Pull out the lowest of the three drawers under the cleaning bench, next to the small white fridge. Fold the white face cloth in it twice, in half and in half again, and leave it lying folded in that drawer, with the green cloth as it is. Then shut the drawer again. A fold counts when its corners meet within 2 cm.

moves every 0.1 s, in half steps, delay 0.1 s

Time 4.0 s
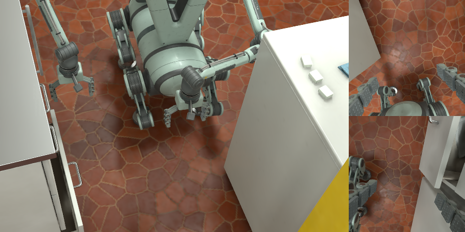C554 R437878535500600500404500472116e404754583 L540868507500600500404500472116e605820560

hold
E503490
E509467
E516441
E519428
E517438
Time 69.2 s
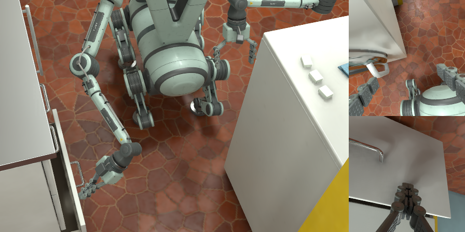C554 R453899447436569467547501411000e450839539 L581843554509594467404500472116e656799599

R445500483
R456500487498504501500
R463500489
R470500491
R481500495
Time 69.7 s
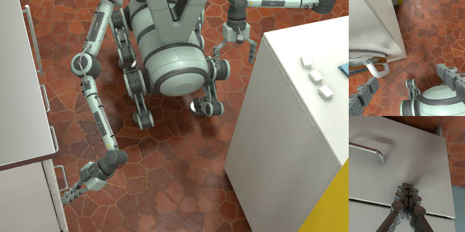C554 R441899442433567470541500409000e451837537 L581843554509594467404500472116e656799599

hold
hold
R504494505
R525488511500500503540
R558480520498500501540e502498499
R579470526500500500540
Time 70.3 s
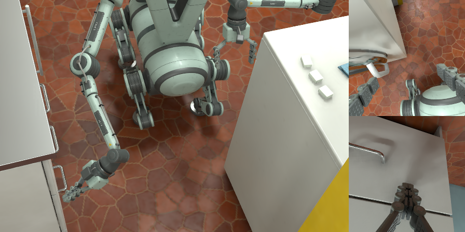C554 R445897444432567470541500409000e450837537 L581843554509594467404500472116e656799599

R583460528500500500540
R577456527500500500540
R559464521500502500540
R539476512502502499540
R521488506502500499540
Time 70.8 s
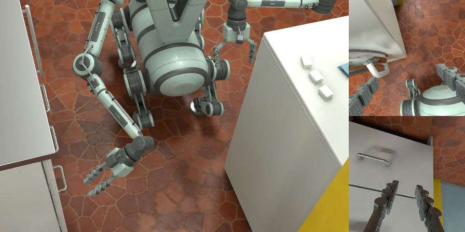C554 R464888451432567469541499409045e453837536 L581843554509594467404500472116e656799599

R507494502501500502540
R500500500501500502540
R500500500500500500535
R500500500
hold
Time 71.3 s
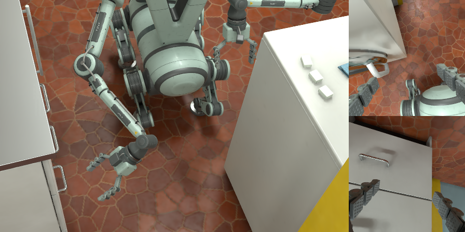C554 R465886451432567470541500409114e454836536 L581843554509594467404500472116e656799599

hold
hold
hold
hold
hold
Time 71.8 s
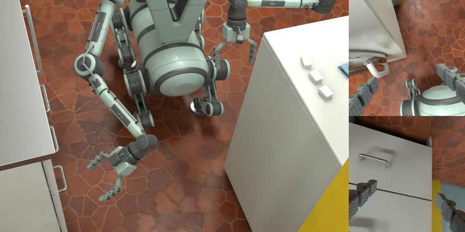C554 R465887451432567470541500409116e454836536 L581843554509594467404500472116e656799599

hold
hold
hold
hold
hold
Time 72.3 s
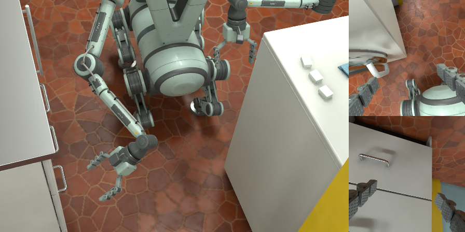C554 R465887451432567470541500409116e454836536 L581843554509594467404500472116e656799599

done
